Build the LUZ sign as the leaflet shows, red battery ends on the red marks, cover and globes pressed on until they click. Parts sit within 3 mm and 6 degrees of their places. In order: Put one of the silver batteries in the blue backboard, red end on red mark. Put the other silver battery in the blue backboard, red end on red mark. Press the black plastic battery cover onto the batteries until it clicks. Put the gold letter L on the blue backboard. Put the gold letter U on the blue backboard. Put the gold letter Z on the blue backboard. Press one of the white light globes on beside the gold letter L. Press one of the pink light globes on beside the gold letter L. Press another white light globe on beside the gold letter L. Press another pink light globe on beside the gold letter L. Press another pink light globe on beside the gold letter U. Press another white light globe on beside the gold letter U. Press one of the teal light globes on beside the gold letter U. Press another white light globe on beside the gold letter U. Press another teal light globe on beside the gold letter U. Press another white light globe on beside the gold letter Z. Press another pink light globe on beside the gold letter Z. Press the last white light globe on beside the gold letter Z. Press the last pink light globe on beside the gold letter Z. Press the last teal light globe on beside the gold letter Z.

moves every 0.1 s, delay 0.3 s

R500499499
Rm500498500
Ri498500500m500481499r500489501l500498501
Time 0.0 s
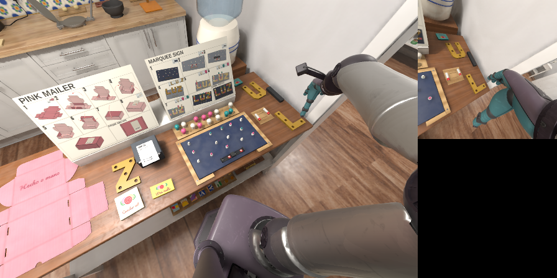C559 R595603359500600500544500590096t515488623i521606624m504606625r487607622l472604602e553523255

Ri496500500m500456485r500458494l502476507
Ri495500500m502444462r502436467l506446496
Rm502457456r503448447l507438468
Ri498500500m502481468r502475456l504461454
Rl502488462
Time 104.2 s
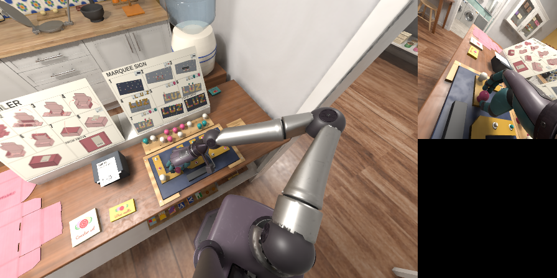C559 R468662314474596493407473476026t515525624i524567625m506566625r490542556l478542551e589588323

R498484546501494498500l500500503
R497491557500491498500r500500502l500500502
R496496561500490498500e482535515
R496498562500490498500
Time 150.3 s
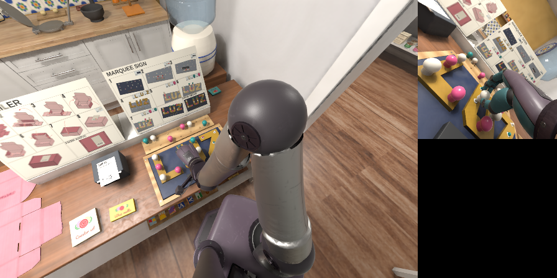C559 R476659329489590542436461566018t515532624i524564625m507565625r490543556l478542551e523537287

R501513499
R500515499
R501513499
Rt503527489i498486495m499487495
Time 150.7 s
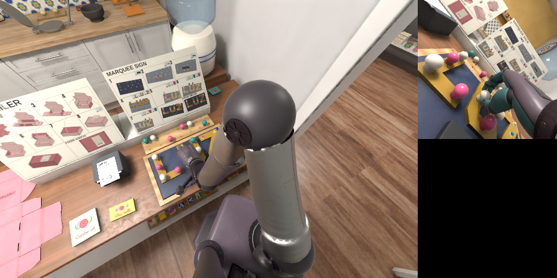C559 R476661330488590542436461566018t516532624i524564626m507565625r490543556l478542551e521539290

R501506500
R501500501
R501498501
R501496501499500500500
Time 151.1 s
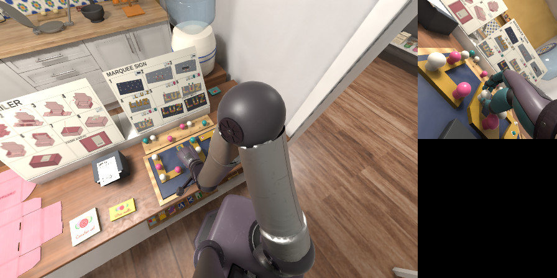C558 R475663330488589544436459565018t515533624i524565625m506566625r490543556l478542551e519541292

hold
hold
hold
Rt501520493i498490497m499490496
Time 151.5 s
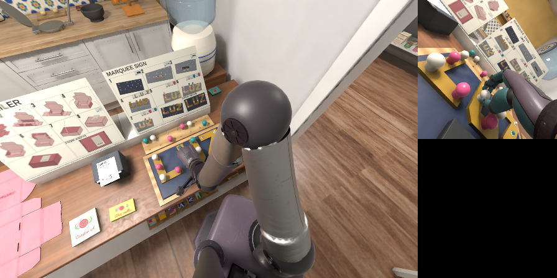C559 R476662330488590542436461566018t515533624i524565625m506566625r490543556l478542551e520540290

R500498500t500507498i499497499m500497499
Rt500499500i500501500m500501500
Rt500497500i500503500m500503500
Rt500496500i500505500m500505500
R501497500500501500500t500493500i500506500m500506500r500498503l500498504
R501484501500502500500t499493499i500503500m500502500r500498507l500499503
R503470506498506500500t500496500r500500505l501498506
R510463524496515501500t500499500r500500503
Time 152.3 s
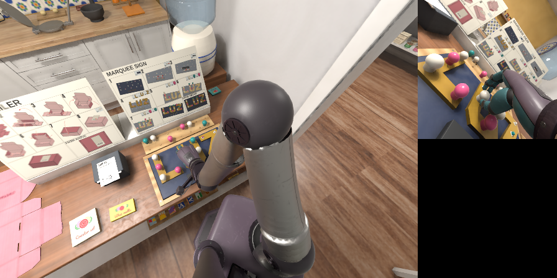C559 R475662330488590542436460566025t516528625i524567625m506568625r490543556l478542551e521540290

R518466544493525502500r500500502l500500503
R524480561491533503500t500501500r500500502l500500502
R526493568490537504500r500500502l500500502
R527503569490538505500r500500502
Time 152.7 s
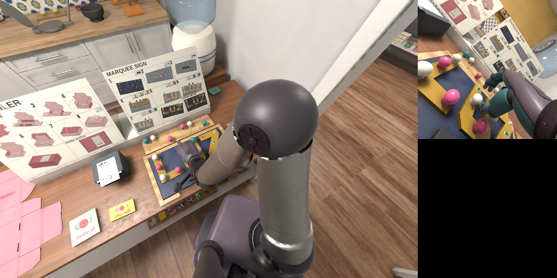C559 R476655332491590542440461570033t515522624i524571625m506571625r490542562l479540556e525534283

R528507570490538506500
R529509571491538507500
R529510571493537507500r500499501
R526512563495531506500
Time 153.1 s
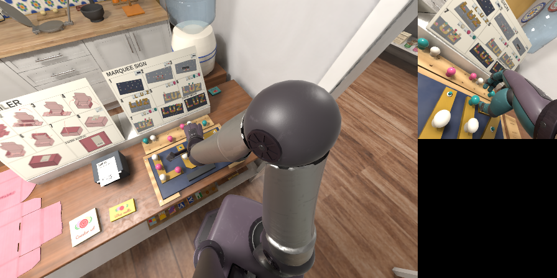C559 R485650353501594533473468591033t515523624i524571625m506570625r490541564l478539559e526533282

R522512550496524505500r500499501
R515509531498514503500l500500501
hold
hold
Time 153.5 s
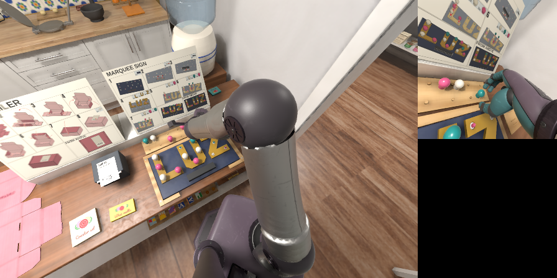C559 R494654375506597523514477596033t515523624i524571625m506570625r490540566l478539559e522541292

hold
hold
R501511498
R501521498e488512508
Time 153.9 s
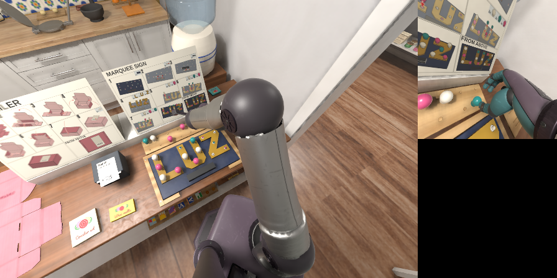C559 R497656383506598520527479594033t515523624i524571625m506570625r490540566l478539560e521545297

R501528498e485516510
R500525499
R501517499
hold
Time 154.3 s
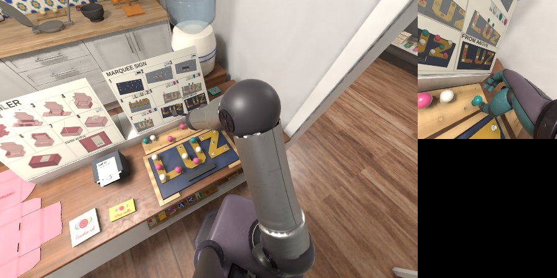C559 R497659383506598520527479594033t515523624i524571625m506570625r490540566l478539560e520546298

hold
hold
hold
Rt500505500i500495500m500495500
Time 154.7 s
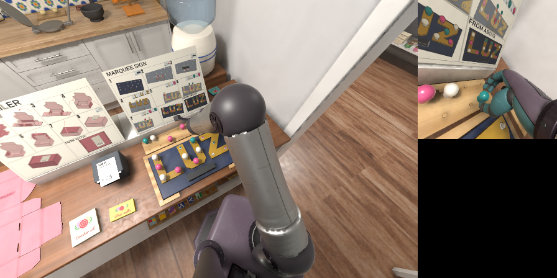C559 R497666383506598520527479594033t515523624i524571625m506570625r490540566l478539560e517550300

hold
Ri500495500m500495500
Rt500504500i500495500m500495500
Rt500504500i500495500m500495500
Rt500499500i500497500m500499500
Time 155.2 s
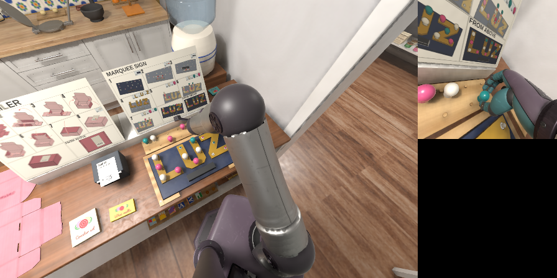C559 R497666383506598520527479594024t515527624i524566625m506566625r490540566l478539560e517550301

Rt501510497i499496498m500496498r500500499l501500499
Rt502520493i498492497m500492496r500500497l501500497
Rt503528490i498489496m500488495
Ri498488496r500500497
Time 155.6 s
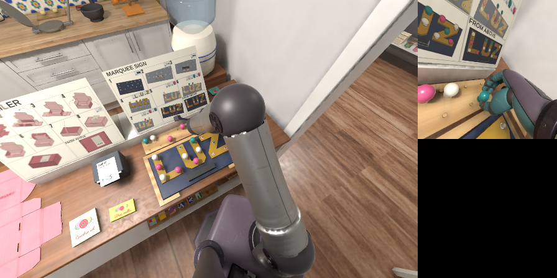C559 R497666383506598520527479594022t515527625i524563626m506564626r490540566l478539560e517550300

R501496498t502525491i498487495m499487494r500500497l500500498
R501491498l501500498
R498483495i498487496r500500497l501501498
R494475490r500500497l500501498
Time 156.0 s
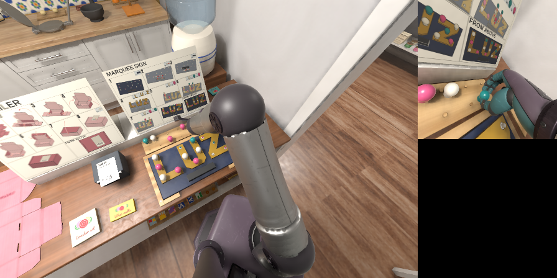C559 R497666383506598520527479594018t516530624i524563625m507563625r490540563l479540557e517550301

R485473480
R475476467501500500500r500501497l500500498
R467483456
R462488449502501499500m500488495l500501498
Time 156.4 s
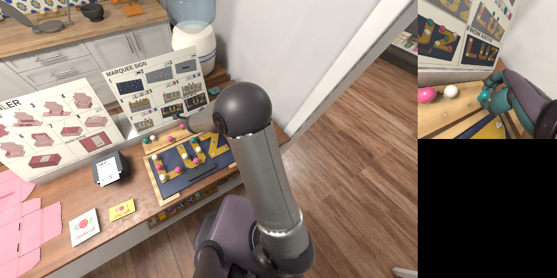C559 R496661381506598520527479594018t515530624i524563625m506563625r490540559l479540554e518547298

R461491447
R460492446502500499500r499501499e482495476
R461494446502500499500
R461496447
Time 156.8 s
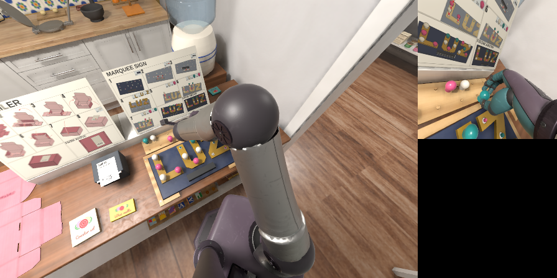C559 R486655368506597522527477594018t516530624i524563625m506563625r491541557l479541552e517542291

R465503452502500499500r500502499l500500499
R473512463
R483515476
R492512488
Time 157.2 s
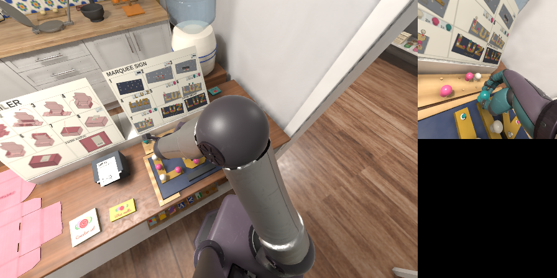C559 R473653351507597524527475593018t516530624i525563625m506563625r490542556l478542552e512541284

hold
R500501498
hold
hold
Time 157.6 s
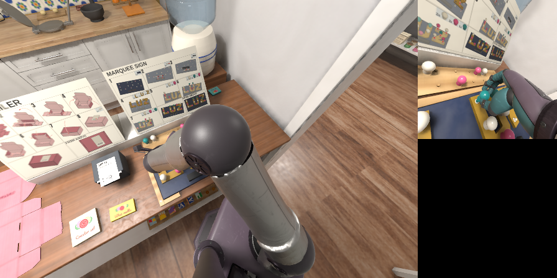C559 R467657344508596525527474593018t515530624i525563625m506563625r490543556l478542551e506543282

R501502499503500501500
R501504498506500502500
R502507499506500501500
R503507500504500501500
R503508501
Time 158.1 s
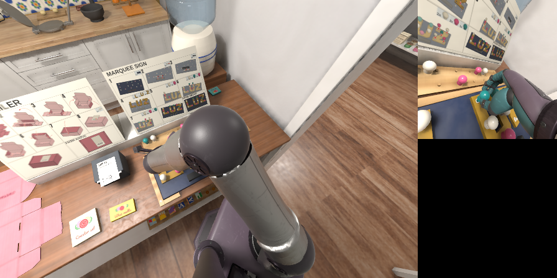C559 R467658343507596526527473592018t516530624i525563625m506563625r490543556l478542551e506544282

R502509500
R500512499
R500514499
R500513499i497486495
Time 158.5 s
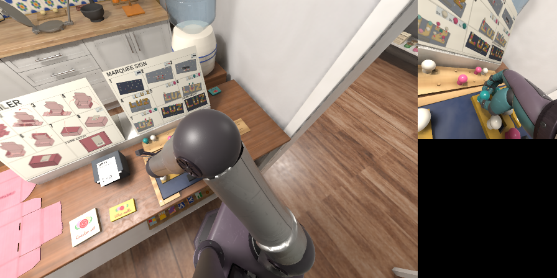C559 R468660344506595531527469591018t515530624i525563625m506563625r490543556l478542551e503545282

R501511499
R501505499
R501500499
R501497499
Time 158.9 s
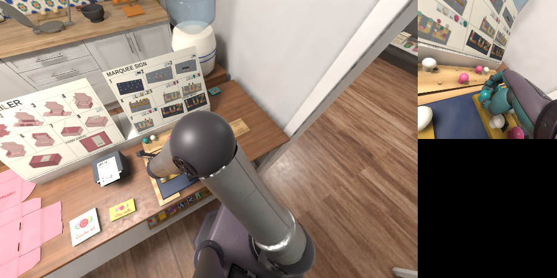C559 R467662344506595532527468591017t515532623i524564625m506564625r490543556l478542551e501547283

R501496499
R501496499i498486495
hold
hold
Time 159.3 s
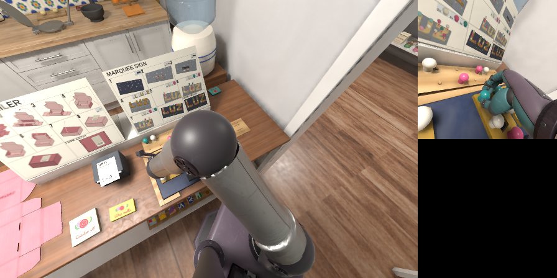C559 R467662344506595531527469591017t515532623i524564625m506564625r490543556l478542551e502547283

R501498499t502519494i498490497m500490496
R500499499t500507498i499497499m500497499
Rt500499500i500501500m500501500
Rt500497500i500504500m500503500
Rt500495500i500505500m500505500
R499498499t500494500i499506500m500506500r500498504l500499504
R491491501502500503500i499503500l500499503e498499495
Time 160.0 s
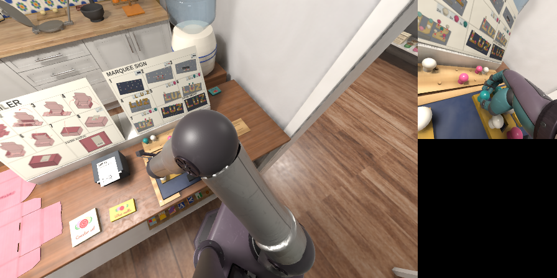C559 R467661344506595531527469591021t515529624i525565625m506565626r490543556l478542551e503546282

R480484503504501506500m500501500r500498507l501498506e497499493
R464483506507501512500r500500504l500500503e491504494
R452488508509501516500r500500503l500500503e484511497
R445495510511501520500t500500501r500500502l500500502e477519498
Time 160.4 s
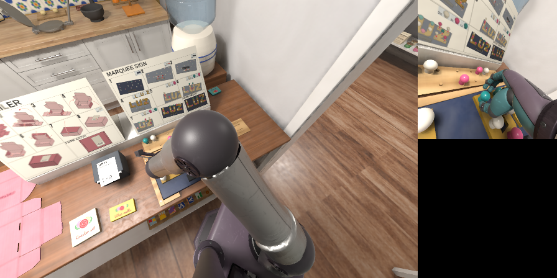C559 R466660344505595531528468591032t515524624i524570625m506571626r490541559l478541554e502546282

R444499510512502521500r500500502
R448500509511502519500r500500502
R454500507510501516500r500500502l501500501
R469499505507501510500
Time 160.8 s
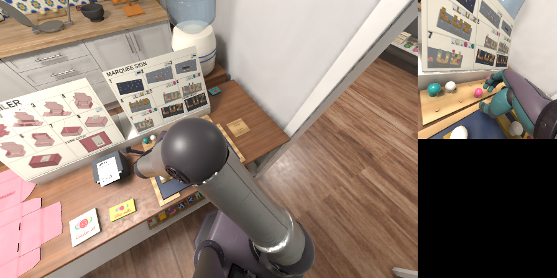C559 R450656347489591541535465587032t515523624i524570625m506570626r490541563l478540558e499548280

R484499502504500506500r500499501
Rl500499501
hold
hold
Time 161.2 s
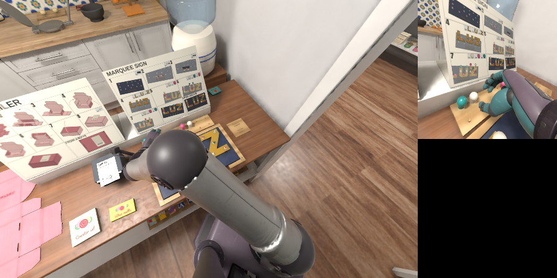C559 R435656350476583550542463583032t515523625i524570625m506570626r490541566l479540559e491556280

hold
hold
hold
R502500500
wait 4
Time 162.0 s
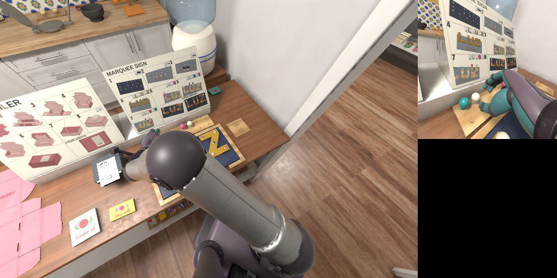C559 R435656350474582550542463583032t515523625i524570625m506570626r490540566l478539560e490557280

R496510508
R492521517
R489528522
R490526521
R494517514500500500500
